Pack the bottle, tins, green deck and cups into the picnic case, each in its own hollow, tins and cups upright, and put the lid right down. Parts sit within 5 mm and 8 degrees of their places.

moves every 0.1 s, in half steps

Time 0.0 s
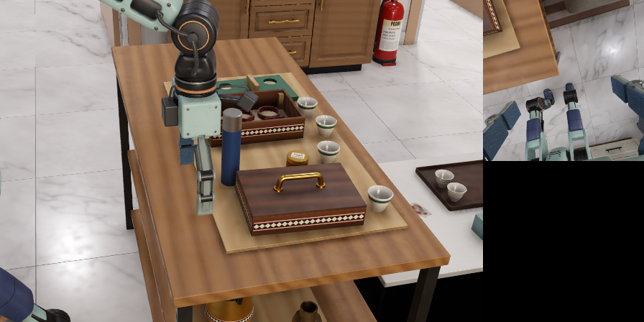C533 R489654473500600500526500403138e408551477

hold
B500501500
B501504501
B503507502
B504511502
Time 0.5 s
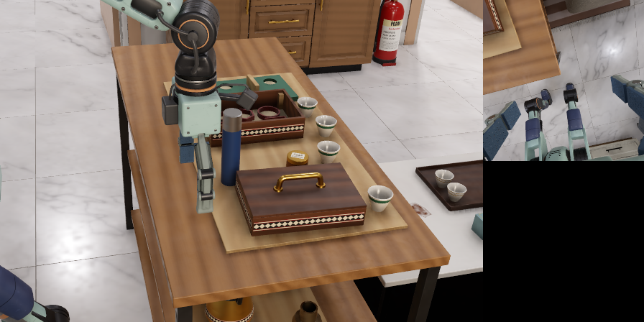C533 R490653475500600500526500403138e408551479

B505515503
B507519504
B508522505
B509524505
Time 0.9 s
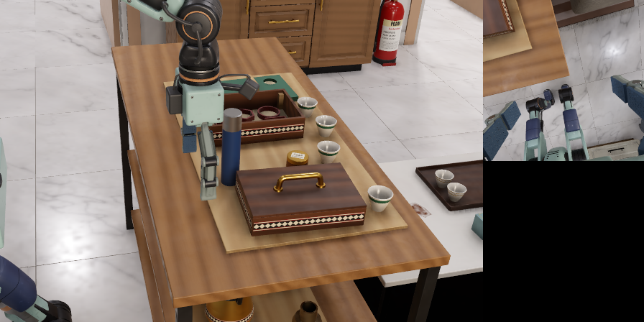C533 R491654484500600500527500404138e409551488

B509527505
B510530506
B511532507
B512534507
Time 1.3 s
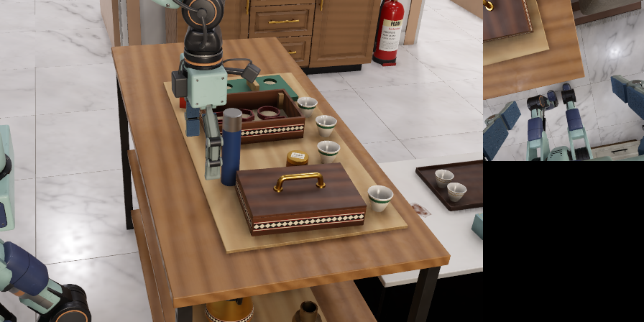C533 R491653500500600500529500404138e410551502

B513536507
B513538508
B513537508
B514538508
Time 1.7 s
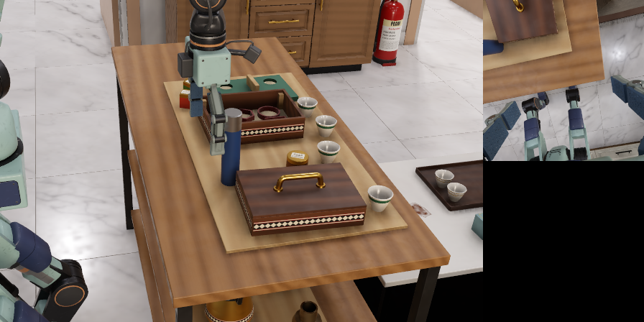C533 R492654520500600500531500405138e411551520

B514538508
B513539508
B513538508
B513538508
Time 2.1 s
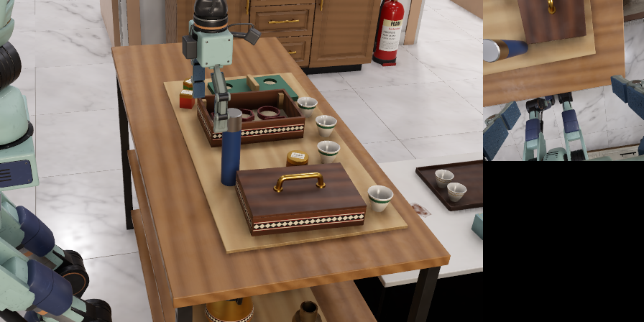C533 R493653540500600500534500406138e411551538

B513536508
B512534507
B511532507
B510530506
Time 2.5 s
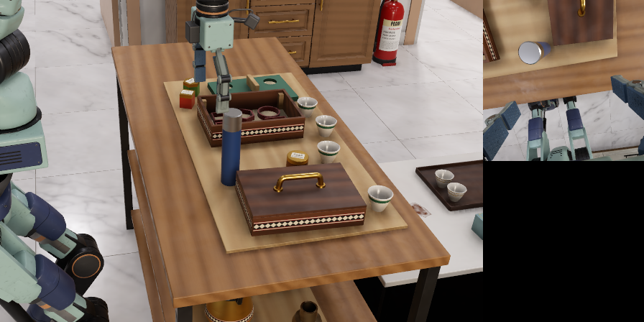C533 R493654559500600500536500407138e411551555

B510528506
B509525505
B508522505
B506518504
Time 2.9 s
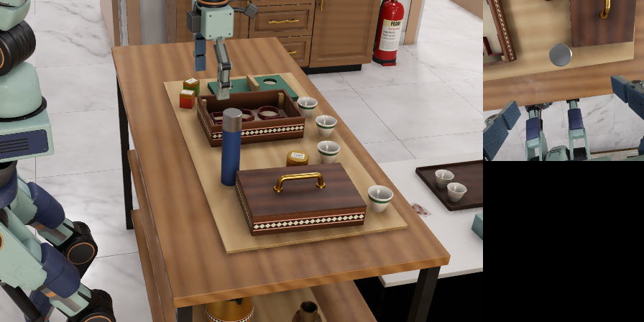C533 R493654573500600500537500407138e411551568

B505515503
B504512502
B503509502
hold
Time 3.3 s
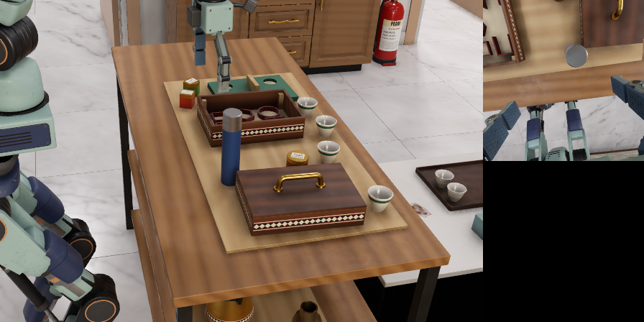C533 R492654580500600500538500407138e411551574

hold
hold
R507506505497496505460
R513514511492492508460
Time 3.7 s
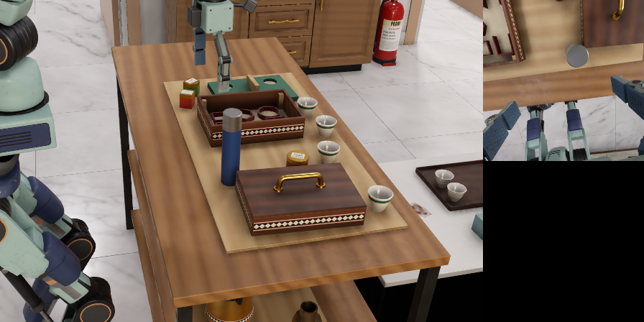C533 R492654580499600499539500408137e412551574

R520520514485488514460
R522524518482486518460
R525526519480484523460
R525528519479482523471
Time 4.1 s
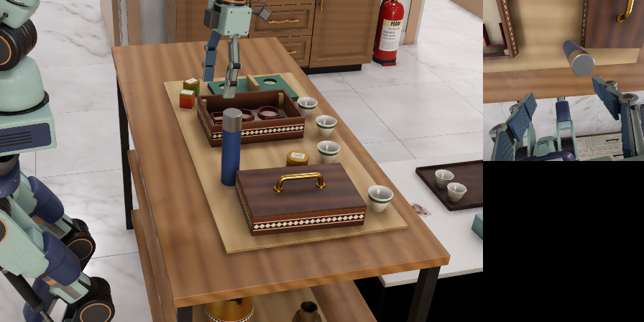C533 R497659584487598486549494413086e427558576

R527528519478482521500
R527528519478482521500
R524526517479482523500
R524526517479482523500
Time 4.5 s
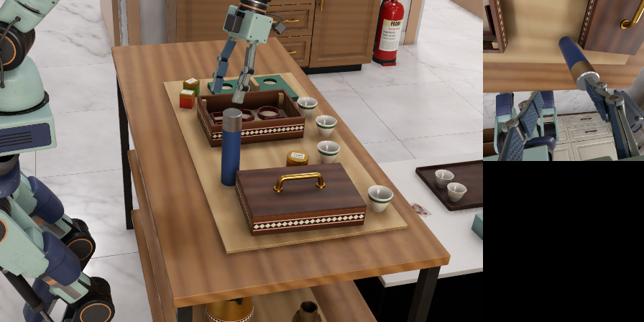C533 R503664587473591468561490422072e443571583

R526528517478480521500
R526530517478480521500
R524532515479482523500
R523534513479482523500
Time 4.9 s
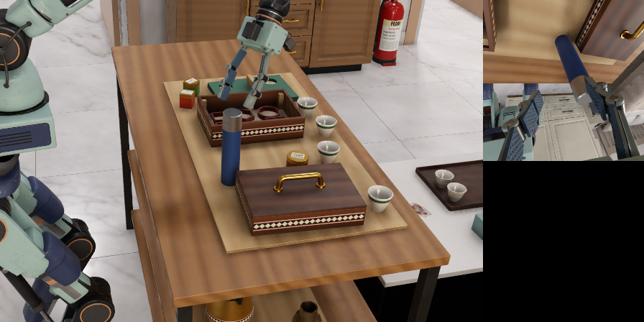C533 R508671591464579450573490433072e456588594

R523534509480482521500
R520534506478480521500
R515536501478480521500
R512540499478482521500
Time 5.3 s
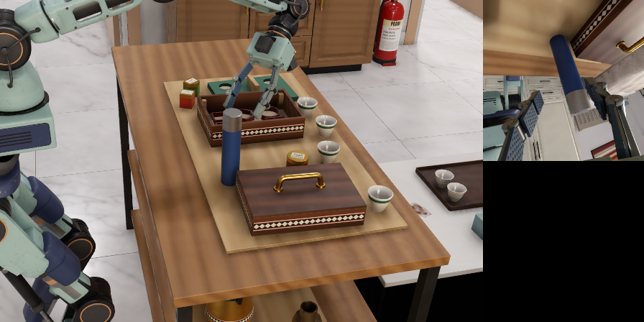C533 R512678593461563433583493445072e464608605

R506538490478482521500
R501536485480482521500
R497528484485486516500
R495520487490492510500
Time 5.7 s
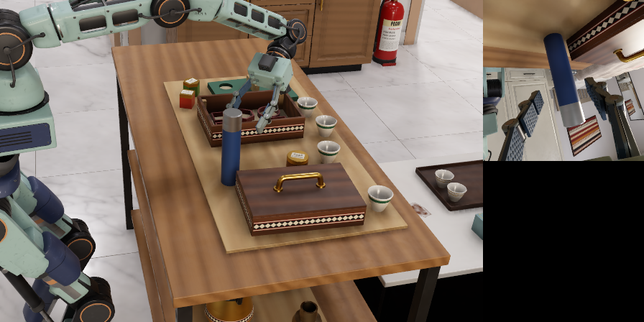C533 R513686590461547420590499456072e465624611

R496508491495496505500
hold
hold
hold
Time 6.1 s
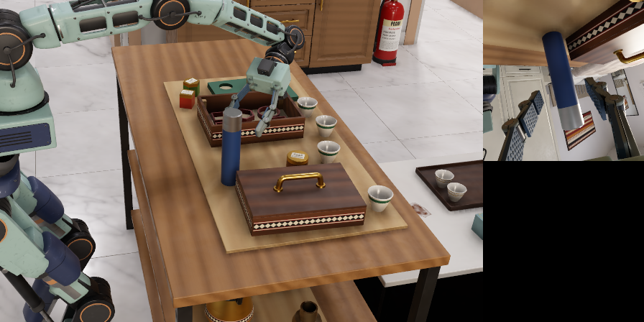C533 R512687589462544419591500457072e465625611

hold
hold
R493510489
R486520474
R481526461
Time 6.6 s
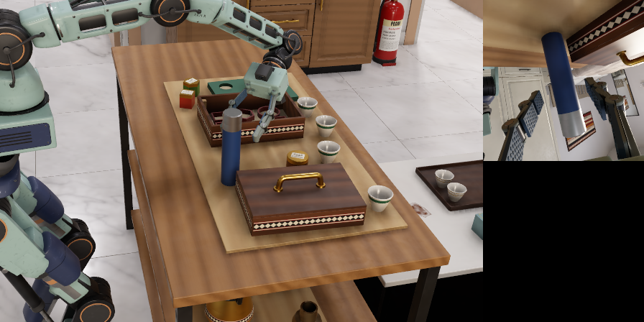C533 R510690585462544419591500457072e465622609

R478526458
R480522464
R486516472
R493508487
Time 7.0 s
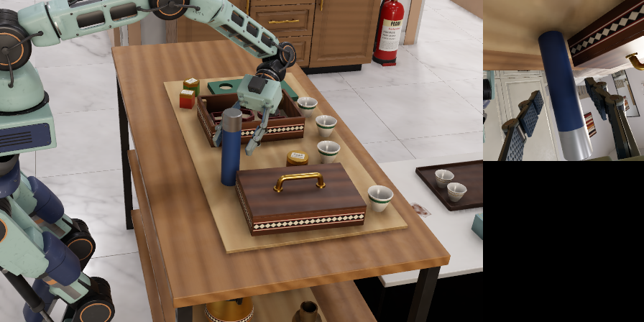C533 R507694578462544419591500458072e466617606

hold
hold
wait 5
R500500502500500500460
R500500502500500500460
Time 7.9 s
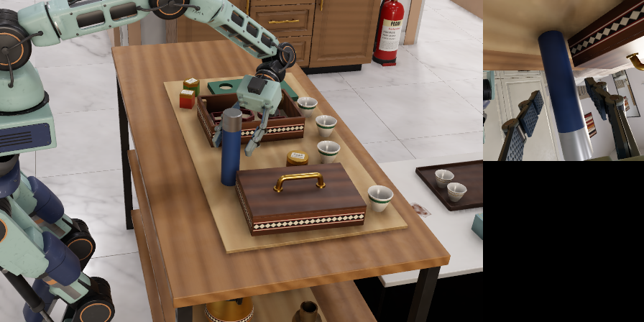C533 R507694578462544419590500457072e466616605

R500500500500500500460
R500500500500500500460
R500500500500500500460
R500500500500500500460
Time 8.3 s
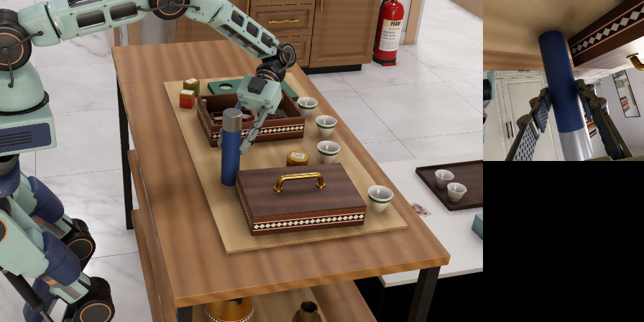C533 R507694578462544419590500457043e466617605

R500500500502500500490
R500500500502500500490
R500492502502502498490
R500476502505504495500
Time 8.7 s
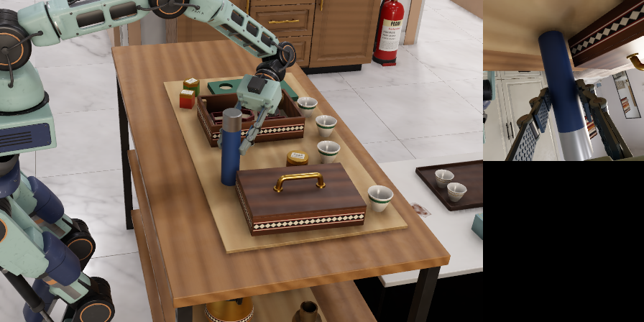C533 R507694578462545419590500457043e465616605

R502460508509506486500
R505454521513508477500
R508458537516510472500
R510466545518512471500
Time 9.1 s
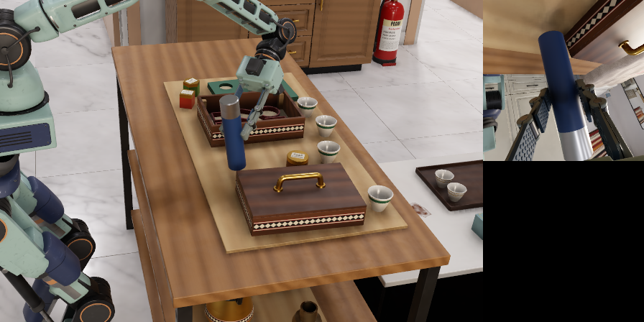C533 R508685583466558426587490452043e462602603

R509474551518512471500
R510480555520512469500
R513484559520510469500
R513486559520510469500
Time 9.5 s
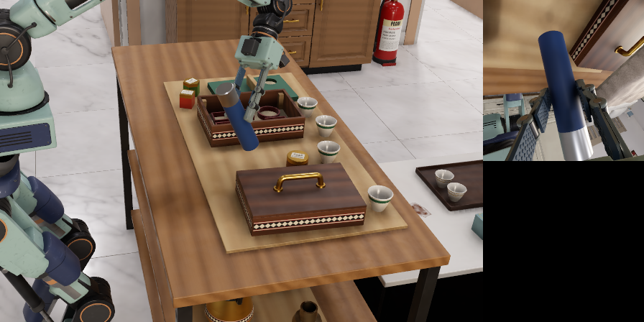C533 R510680594475575439579479442043e456591602

R511488559520512469500
R511490557520512469500
R513490559520510469500
R513490559520510471500
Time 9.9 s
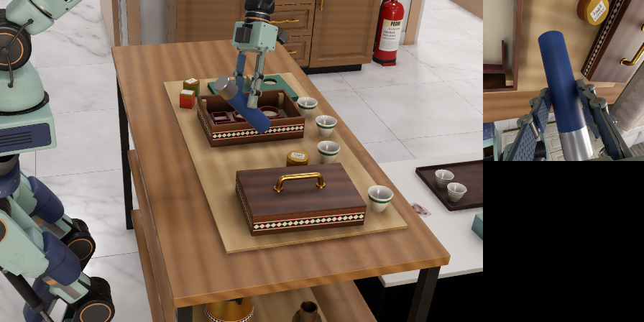C533 R513678607490587453568471432043e450581601

R513492561520512469500
R513496559520512469500
R513500557520510469500
R513506559520510469500e473474498
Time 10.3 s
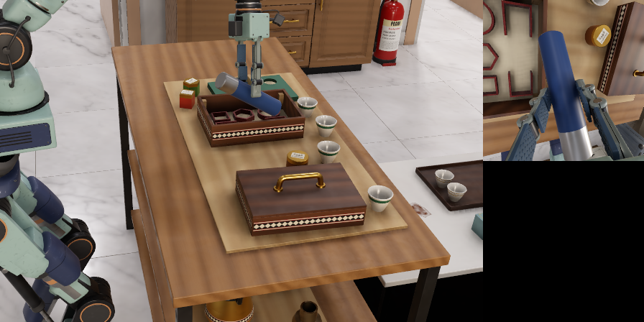C533 R515678620508594466554468422043e443574601

R510518555520512469500
R508530547520512471500
R509538541520510469500
R508546529520510469500
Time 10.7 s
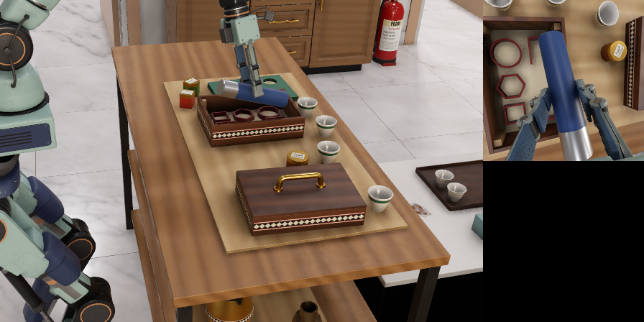C533 R518684631528594479540469414043e438571603

R505550521518510471500
R503548512517510474500
R501540506514508479500
R498530502509504486500
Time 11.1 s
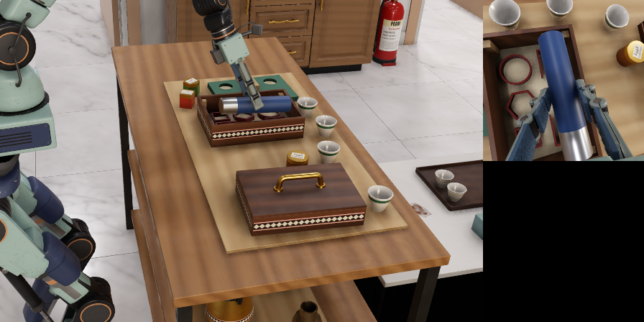C533 R519694634545589488528474407043e434570610

R498516500505502493500
hold
hold
hold
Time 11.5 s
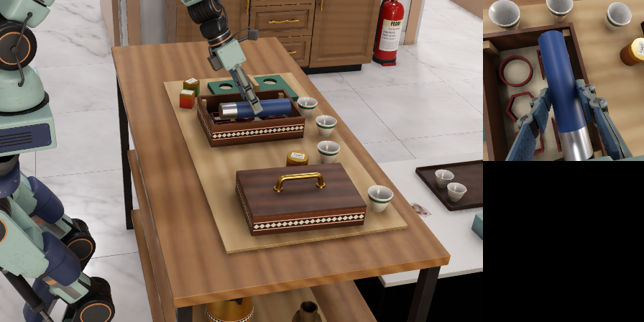C533 R519697634547588490526475407043e433571613

R498508500500500498500
R496518501499500496500
R496526501
R498528500
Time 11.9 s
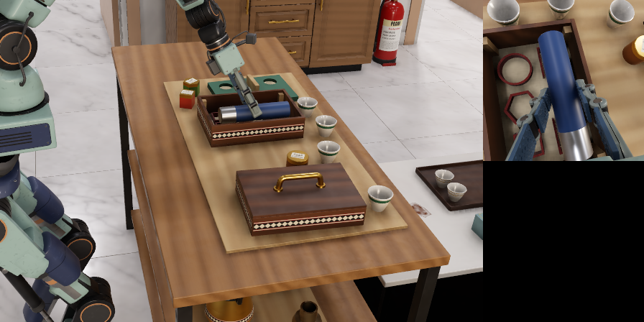C533 R518700634549587490526474407043e433573617

R500530498
R500530498
R500526500
R498520500
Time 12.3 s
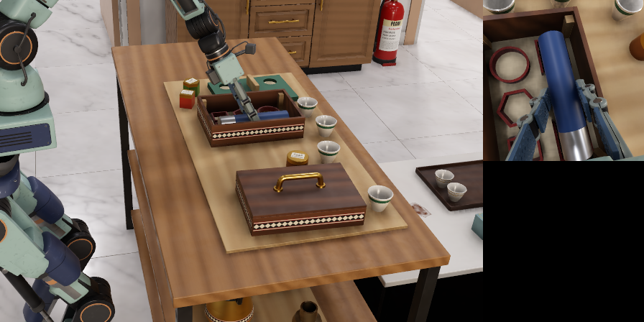C533 R518707634549587489526474407043e434577621

R500510500
hold
hold
R500500500500500500510
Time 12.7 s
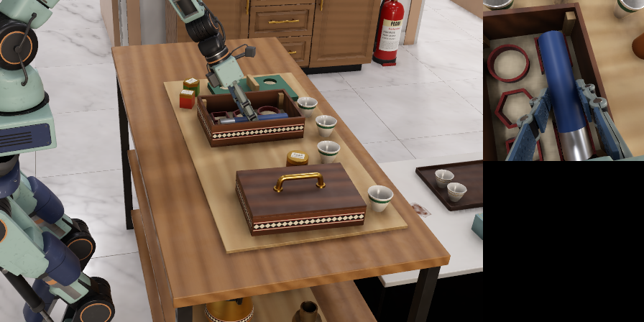C533 R518708634549587489525474407043e435578622

R500500500500500500506
hold
hold
hold
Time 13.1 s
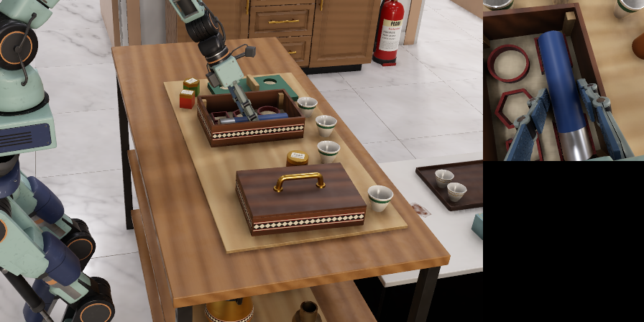C533 R518708634549587490525474407049e435578622

hold
R497480505
R498458511500498500500
R498438511501490504500
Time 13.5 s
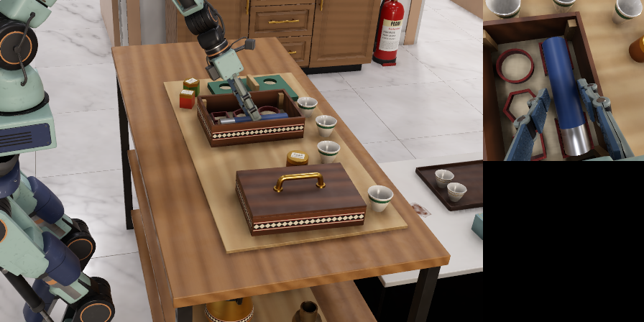C533 R518702636549587490527474407049e433575620

R504430501502480510500
R518436478503472512500
R531454454503468512500
R540480440503468514500
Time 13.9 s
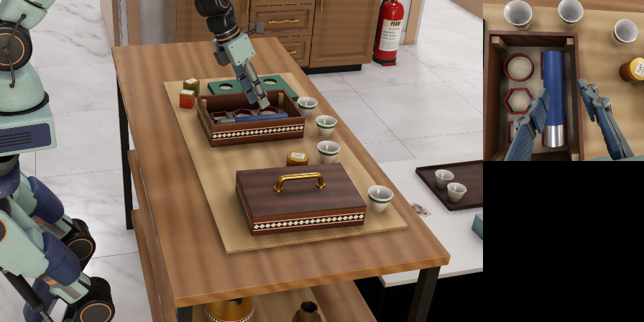C533 R522690630542591501548478415049e436567599

R542498433505468513500
R543508427505466513500
R541512427505466511500
R541514427505468511500
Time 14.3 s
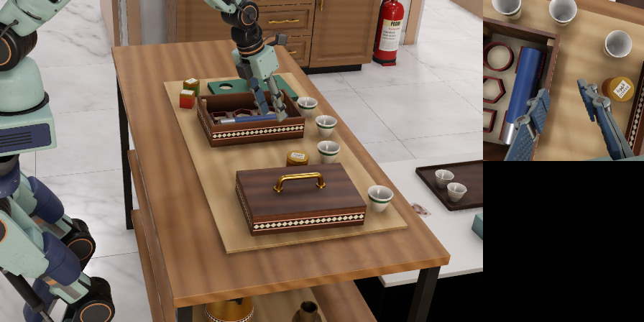C533 R531692614532594512569486429049e446573574

R542514429503468512500
R542514429503466512500e536570406
R542516429503468512500
R541516427503468512500
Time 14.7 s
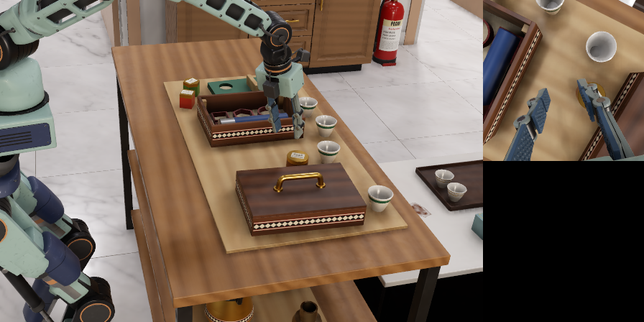C533 R541695599518596520585495447049e454588554

R537516436504470509500
R528512449504478507500
R520510461501484506500
R510504481
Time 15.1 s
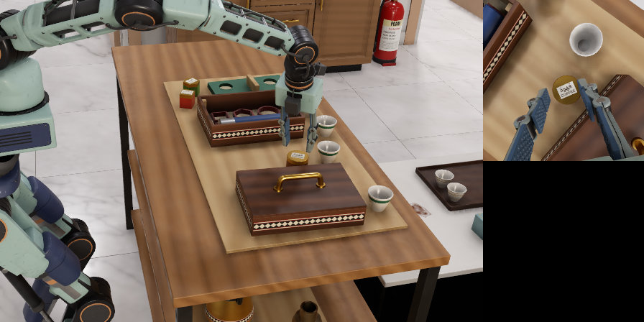C533 R546697588509596525592501461049e459601548

hold
hold
hold
R502500500500500500521
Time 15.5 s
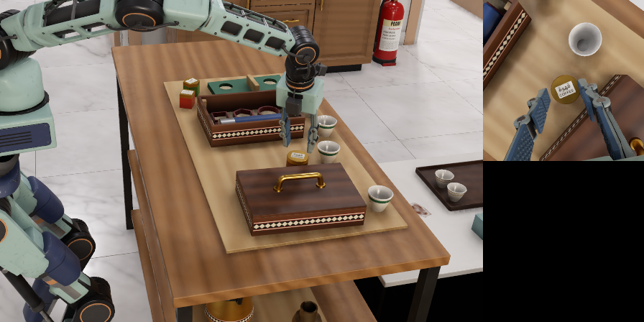C533 R546697588509597524592501461049e459602548

hold
hold
hold
R500502500
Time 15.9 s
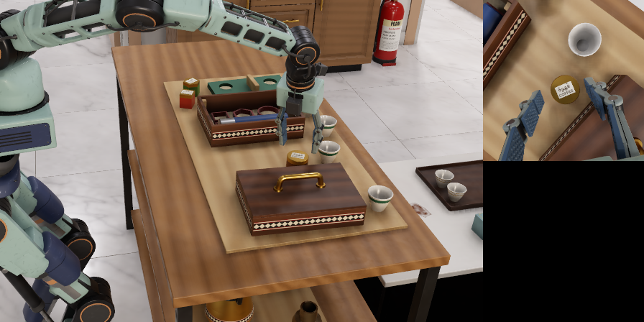C533 R546697588509596525592501461070e459602548

R500512500500500498500
R502524498498498498500
R502534498
R502538500
